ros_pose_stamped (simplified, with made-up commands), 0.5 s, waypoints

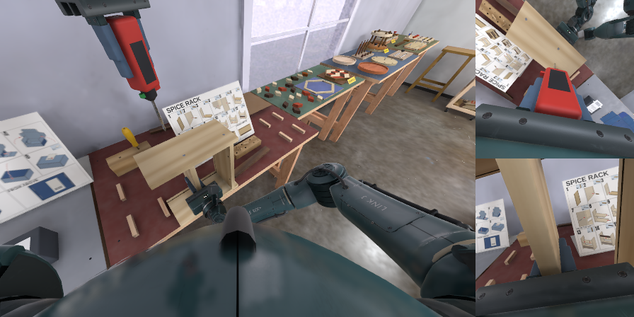R 430 168 925, 77 64 1, 64 -77 0, 16. L 430 187 1297, 0 0 -100, -92 38 0, 42. Base. Head 0 49. Camera 108 0 1403, 66 0 -75, 0 -100 0
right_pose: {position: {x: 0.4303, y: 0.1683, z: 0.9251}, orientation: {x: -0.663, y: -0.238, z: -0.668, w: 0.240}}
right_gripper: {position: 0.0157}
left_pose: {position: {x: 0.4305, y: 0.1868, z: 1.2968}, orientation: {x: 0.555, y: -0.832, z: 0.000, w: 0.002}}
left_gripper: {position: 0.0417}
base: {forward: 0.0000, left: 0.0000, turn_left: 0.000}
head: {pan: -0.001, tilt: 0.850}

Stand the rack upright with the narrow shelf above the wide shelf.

right_pose: {position: {x: 0.4263, y: 0.1665, z: 0.9720}, orientation: {x: -0.672, y: -0.223, z: -0.657, w: 0.260}}
right_gripper: {position: 0.0000}
left_pose: {position: {x: 0.4683, y: 0.2584, z: 1.2514}, orientation: {x: 0.315, y: -0.949, z: -0.001, w: 0.003}}
left_gripper: {position: 0.0317}
base: {forward: 0.0000, left: 0.0001, turn_left: 0.000}
head: {pan: -0.001, tilt: 0.849}
